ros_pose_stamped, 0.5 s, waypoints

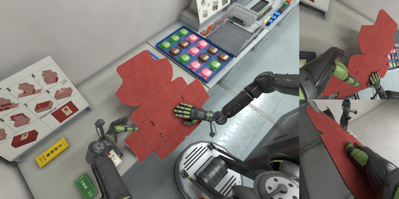R 411 33 728, 74 35 -57, 29 60 74, 40, tips 59 93 72, 27 142 99, 4 152 104, -18 148 94, -41 121 87. L 497 326 907, -21 -89 -40, -83 -5 55, 96, tips 15 12 123, 21 -106 124, 4 -106 125, -12 -107 122, -28 -104 102. Base. Camera 249 422 1597, 37 -31 -87, -64 -77 0
right_pose: {position: {x: 0.4111, y: 0.0333, z: 0.7282}, orientation: {x: 0.301, y: 0.834, z: 0.328, w: 0.327}}
right_gripper: {position: 0.0397}
right_thumb: {thumb_x: 0.0595, thumb_y: 0.0926, thumb_z: 0.0716}
right_index: {index_x: 0.0272, index_y: 0.1424, index_z: 0.0987}
right_middle: {middle_x: 0.0043, middle_y: 0.1522, middle_z: 0.1040}
right_ring: {ring_x: -0.0180, ring_y: 0.1479, ring_z: 0.0941}
right_little: {little_x: -0.0414, little_y: 0.1208, little_z: 0.0872}
left_pose: {position: {x: 0.4968, y: 0.3259, z: 0.9069}, orientation: {x: 0.701, y: -0.457, z: 0.187, w: 0.515}}
left_gripper: {position: 0.0960}
left_thumb: {thumb_x: 0.0152, thumb_y: 0.0118, thumb_z: 0.1232}
left_index: {index_x: 0.0213, index_y: -0.1062, index_z: 0.1240}
left_middle: {middle_x: 0.0040, middle_y: -0.1061, middle_z: 0.1254}
left_ring: {ring_x: -0.0125, ring_y: -0.1069, ring_z: 0.1216}
left_little: {little_x: -0.0281, little_y: -0.1045, little_z: 0.1020}
base: {forward: 0.0000, left: 0.0000, turn_left: 0.000}

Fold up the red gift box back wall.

right_pose: {position: {x: 0.4202, y: 0.0311, z: 0.7213}, orientation: {x: 0.294, y: 0.827, z: 0.321, w: 0.357}}
right_gripper: {position: 0.0372}
right_thumb: {thumb_x: 0.0626, thumb_y: 0.0900, thumb_z: 0.0744}
right_index: {index_x: 0.0276, index_y: 0.1390, index_z: 0.1024}
right_middle: {middle_x: 0.0056, middle_y: 0.1463, middle_z: 0.1103}
right_ring: {ring_x: -0.0181, ring_y: 0.1479, ring_z: 0.0942}
right_little: {little_x: -0.0411, little_y: 0.1201, little_z: 0.0874}
left_pose: {position: {x: 0.4984, y: 0.3259, z: 0.9058}, orientation: {x: 0.701, y: -0.456, z: 0.186, w: 0.515}}
left_thumb: {thumb_x: 0.0154, thumb_y: 0.0119, thumb_z: 0.1233}
left_index: {index_x: 0.0214, index_y: -0.1068, index_z: 0.1234}
left_middle: {middle_x: 0.0039, middle_y: -0.1069, middle_z: 0.1256}
left_ring: {ring_x: -0.0124, ring_y: -0.1062, ring_z: 0.1216}
left_little: {little_x: -0.0280, little_y: -0.1053, little_z: 0.1021}
base: {forward: 0.0001, left: 0.0000, turn_left: 0.000}
